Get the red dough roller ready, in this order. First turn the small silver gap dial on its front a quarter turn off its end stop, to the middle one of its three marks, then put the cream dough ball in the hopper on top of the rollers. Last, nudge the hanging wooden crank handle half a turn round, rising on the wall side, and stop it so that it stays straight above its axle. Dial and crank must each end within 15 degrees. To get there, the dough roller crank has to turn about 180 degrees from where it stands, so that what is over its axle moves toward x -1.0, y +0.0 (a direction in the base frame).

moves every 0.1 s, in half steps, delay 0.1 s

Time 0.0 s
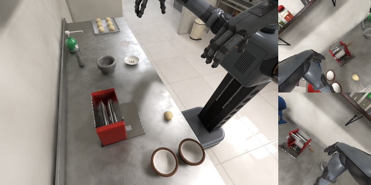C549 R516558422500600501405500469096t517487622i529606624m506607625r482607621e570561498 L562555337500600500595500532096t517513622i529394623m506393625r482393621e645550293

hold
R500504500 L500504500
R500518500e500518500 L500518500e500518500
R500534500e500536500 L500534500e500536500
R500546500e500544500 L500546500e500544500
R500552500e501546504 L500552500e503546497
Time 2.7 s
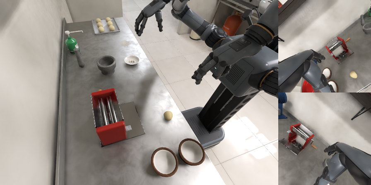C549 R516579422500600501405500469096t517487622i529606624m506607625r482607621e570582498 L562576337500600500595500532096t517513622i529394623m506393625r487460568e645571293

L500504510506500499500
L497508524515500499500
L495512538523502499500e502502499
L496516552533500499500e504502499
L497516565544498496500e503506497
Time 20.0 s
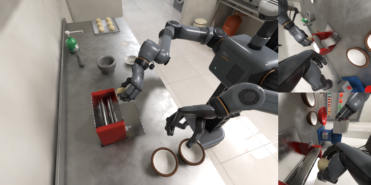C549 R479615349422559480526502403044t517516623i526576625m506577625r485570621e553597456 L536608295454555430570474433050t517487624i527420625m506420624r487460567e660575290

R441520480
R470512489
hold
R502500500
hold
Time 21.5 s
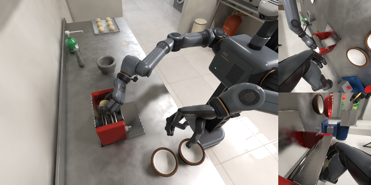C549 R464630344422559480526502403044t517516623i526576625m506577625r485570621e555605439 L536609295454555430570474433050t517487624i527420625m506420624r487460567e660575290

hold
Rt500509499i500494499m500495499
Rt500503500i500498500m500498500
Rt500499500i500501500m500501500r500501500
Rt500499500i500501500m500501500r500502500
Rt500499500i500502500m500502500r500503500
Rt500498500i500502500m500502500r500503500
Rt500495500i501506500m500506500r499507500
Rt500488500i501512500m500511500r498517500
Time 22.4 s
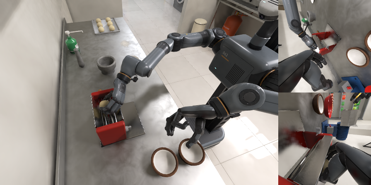C549 R464629344422559480526502403052t517512623i527581625m506581625r485575621e555605439 L536609295454555430570474433050t517487624i527420625m506420624r487460567e660575290

Rt500486500i501515500m500514499r498520500
Rt500484500i501515500m500516499r498518500
Rt500484499i501514499m500517500r498518500
Ri501510499m500512500
Ri501505499r499507499
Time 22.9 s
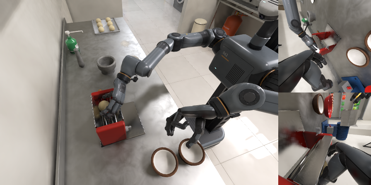C549 R464629344422559480526502403096t517489622i529604624m506605625r482605622e555605439 L536609295454555430570474433050t517487624i527420625m506420624r487460567e660575290

hold
hold
Rr500501500
Ri500501500
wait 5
R504494501
R517476506503498503500
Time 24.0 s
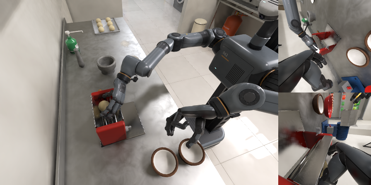C549 R464629344422559480526502403096t517487622i529605624m506607625r482607621e555605439 L536609295454555430570474433050t517487624i527420625m506420624r487460567e660575290

R531454516509496506500
R539442526514494509500e494460552
R540444532516492510500e496456551
R531460542522488511500
R518478554527486515500
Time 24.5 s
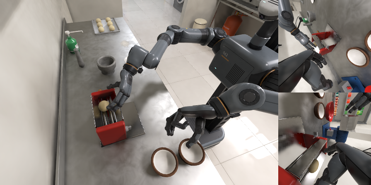C549 R473617350418555482531514406096t517487622i529605624m506607625r482607621e554596452 L536608295454555430570474433050t517487624i527420625m506420624r487460567e660575290

R507492559527486517500
R500504562527486517500
R498510563529486515500
R498508561529486515500
R498508561529488517500
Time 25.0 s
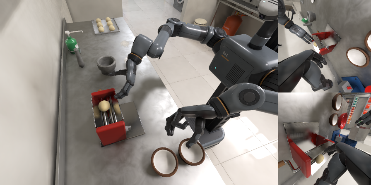C549 R474616366413546484538544418096t517487622i529605624m506607625r482607621e554593465 L536609295454555430570474433050t517487624i527420625m506420624r487460567e660575290

R496508561527488517500
R496508561527486517500e509486539
R497510559529486517500
R496514552527488515500
R493518546527488515500
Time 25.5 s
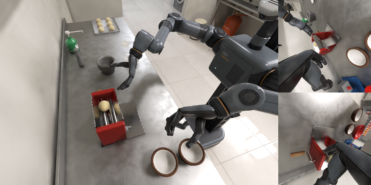C549 R473618382408536483538569439096t517487622i529605624m506607625r482607621e557590475 L536609295454555430570474433050t517487624i527420625m506420624r487460567e660575290

R489524540529488517500
R488528534527486517500
R488532526527486517500
R485538519527486517500
R483544512529486517500
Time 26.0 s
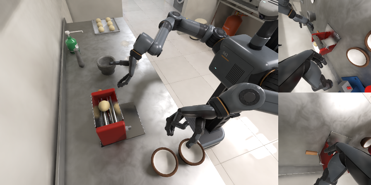C549 R471625391406527480533586461096t517487622i529605624m506607625r482607621e557591479 L536609295454555430570474433050t517487624i527420625m506420624r487460567e660575290

R482546508529488517500
R481548504527488517500
R479548503526486518500
R471552499525486516500e491514475
R464554496524488514500
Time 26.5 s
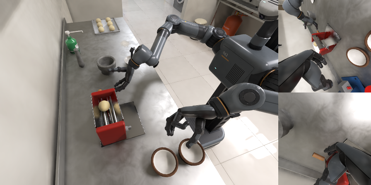C549 R465639393405517473520598493096t517487622i529605624m506607625r482607621e555596475 L536609295454555430570474433050t517487624i527420625m506420624r487460567e660575290

R457544490516492512500
R460536489509496506500
R475518492
hold
R502498500500500500500
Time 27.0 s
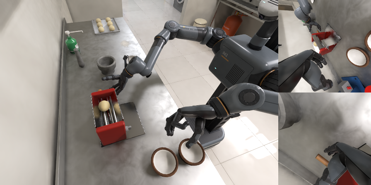C549 R455648391406514469513599504096t517487622i529605624m506607625r482607621e553601467 L536609295454555430570474433050t517487624i527420625m506420624r487460567e660575290

hold
hold
hold
hold
hold
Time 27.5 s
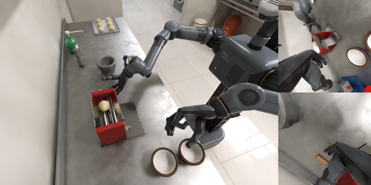C549 R456648391406514469513599504096t517487622i529605624m506607625r482607621e553601467 L536609295454555430570474433050t517487624i527420625m506420624r487460567e660575290

hold
R500500500
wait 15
R488504497
R476506497
R471506493
R471502491
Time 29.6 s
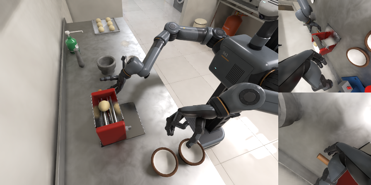C549 R451649390406514469514599504096t517487622i529605624m506607625r482607621e553602463 L536609295454555430570474433050t517487624i527420625m506420624r487460567e660575290

R475500492500500502500
R479500493499500504500
R479502493498500508500
R475500492495500511500
R467496490494500517500
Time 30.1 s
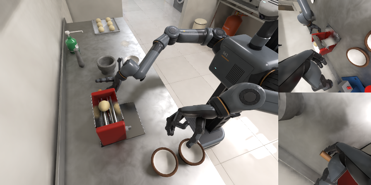C549 R446650388405510469510599503096t517487622i529609622m506610624r482609620e552606457 L536608295454555430570474433050t517487624i527420625m506420624r487460567e660575290

R463488489492500525500i500497501m500496501
R462478487488500532500i499495502r500496501
R462470487487500538500i499493503m500495501
R466462488487500540500i499492503r500495502
R472454489487498538500i499490504m500494501
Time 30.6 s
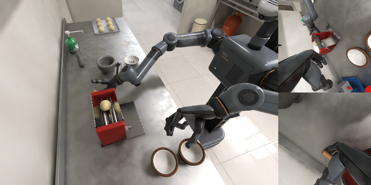C549 R436648385406484470484599495096t517487622i530612621m506610624r482611620e553615453 L535609295454555430570474433050t517487624i527420625m506420624r487460567e660575290

R479450491490498533500i499488504r501493502
R487450495492498525500i499486505m500492501
R497452497494500519500i498485506m500492502r501491503
R502456499495500513500i498484506
R508462500i498482506r501490503
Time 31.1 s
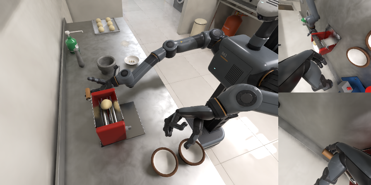C549 R431641384411464472466593489096t517487622i530613620m506608625r482610620e554622448 L534609295454555430570474433050t517487624i527420625m506420624r487460567e660575290

R512468501499498504500i498480506m500493501
Ri498480506r501491502
Ri498480506m500493500r501490502
Ri498480506
Ri498479506
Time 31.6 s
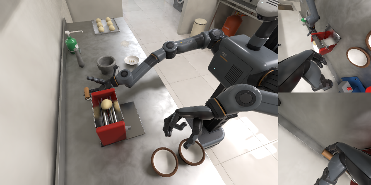C549 R431641384412463472465593489096t517487622i529610622m506606625r482607621e555623447 L534610295454555430570474433050t517487624i527420625m506420624r487460567e660575290

hold
Ri498478506m500495500
hold
Ri498477506m500496500
hold
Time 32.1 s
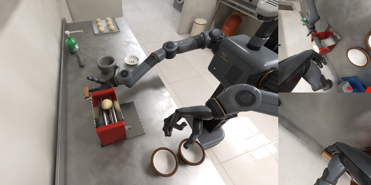C549 R431640384412463472465593489096t517487622i529606623m506606624r482606621e555623448 L534609295454555430570474433050t517487624i527420625m506420624r487460567e660575290

hold
hold
Rr501494502
Rm500497501
Rr501495501
R512476501m500497501
Ri498482504
Rm500498500r500496501
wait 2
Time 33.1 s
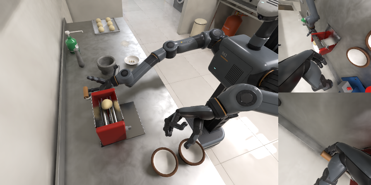C549 R431640384412463471465593489096t517487622i529606624m506607625r482606621e555622448 L535609295454555430570474433050t517487624i527420625m506420624r487460567e660575290

Rr500496501
Ri498483504
Rr500497501
hold
Rm500498500
hold
Ri498483504
hold
Rm500498501
R512478501
Ri498483504r500497500
Ri498484504
hold
Rm500497500
hold
Rr500497501
hold
Rr500497502
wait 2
Rm500496500r500496501
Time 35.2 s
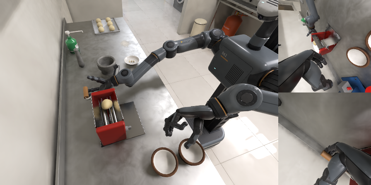C549 R431640384412463471465593489096t517487622i529606623m506607624r482607621e554622448 L535609295454555430570474433050t517487624i527420625m506420624r487460567e660575290

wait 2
Ri498484504m500496501
hold
R510476500499500504500
R508468500496500507500
R508460500495502511500
R510454500495500513500r500496500
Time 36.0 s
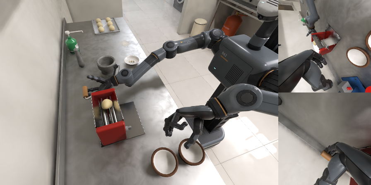C549 R431637384413459472461591487096t517487622i529607623m506608624r482607621e555623447 L535609295454555430570474433050t517487624i527420625m506420624r487460567e660575290

R514446503494500515500m500495501
R518440504494500517500
R519440505494500517500r500496501
R523444505496500518500
R531448509496500518500
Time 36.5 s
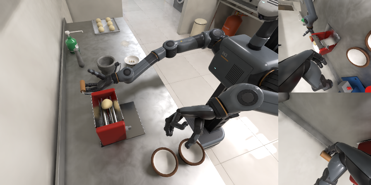C549 R433626384420446474449584483096t517487622i529604624m506606625r482605621e554622451 L535609295454555430570474433050t517487624i527420625m506420624r487460567e660575290

R538448513494500519500r500498501
R544452514494500519500m500498500r500499501
R548460515494500517500
R550468516494500517500m500499500
R550476516494500515500m500500499r500501500
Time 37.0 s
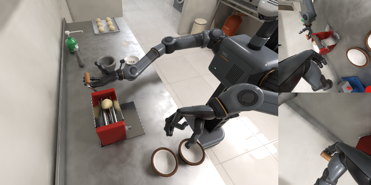C549 R443616387429433477436574479096t517487622i529604624m506604625r482605622e554622462 L535609295454555430570474433050t517487624i527420625m506420624r487460567e660575290

R548482515495500513500m500501500
R542486514497500512500m500501500
R537488511498502510500m500502500r500501499
R529488509498502508500
R523490507499500506500
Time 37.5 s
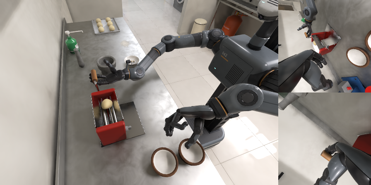C549 R451615390435427479430568477096t517487622i529605624m506606625r482606621e555624469 L535609295454555430570474433050t517487624i527420625m506420624r487460567e660575290

hold
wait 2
R512488503
R509490504
R499500504
R489514504
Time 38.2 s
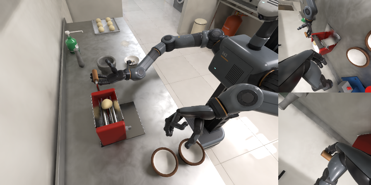C549 R451615390437426479430567476096t517487622i529604624m506607625r482607621e555624469 L535609295454555430570474433050t517487624i527420625m506420624r487460567e660575290

R487528513
R496536528i499493501
R522534540i500498500e508504545
R548520548i501511498e514498571
R568506553i501514497e520494583
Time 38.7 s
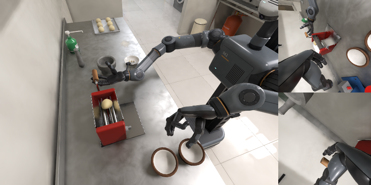C549 R453623397436426479429567477095t517487622i528592627m506607625r482607621e557626476 L536609295454555430570474433050t517487624i527420625m506420624r487460567e660575290

R576496553i501512497e524490582
R577496551e527490576
R571496547e529488568
R562498541e526486555
R548498532
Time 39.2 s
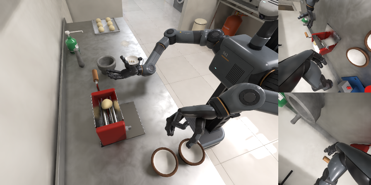C549 R472622410436426479430567477096t517487622i529606624m506607625r482607621e564622496 L536609295454555430570474433050t517487624i527420625m506420624r487460567e660575290

R527498517
hold
hold
hold
hold
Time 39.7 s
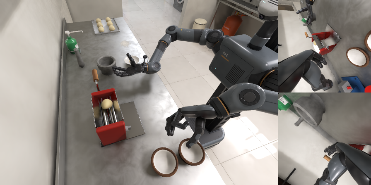C549 R477622413436426479429567477096t517487622i529606624m506607625r482607621e566622499 L536609295454555430570474433050t517487624i527420625m506420624r487460567e660575290

hold
R500500500
hold
hold
hold
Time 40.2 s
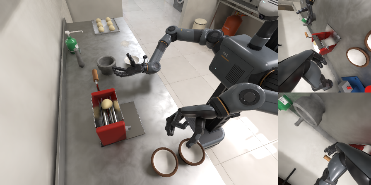C549 R477622413436426479429567477096t517487622i529606624m506607625r482607621e566622499 L536609295454555430570474433050t517487624i527420625m506420624r487460567e660575290

hold
hold
hold
hold
hold
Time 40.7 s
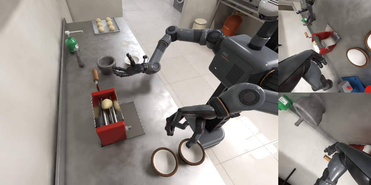C549 R477622413436426479429567477096t517487622i529606624m506607625r482607621e566622499 L536609295454555430570474433050t517487624i527420625m506420624r487460567e660575290

done
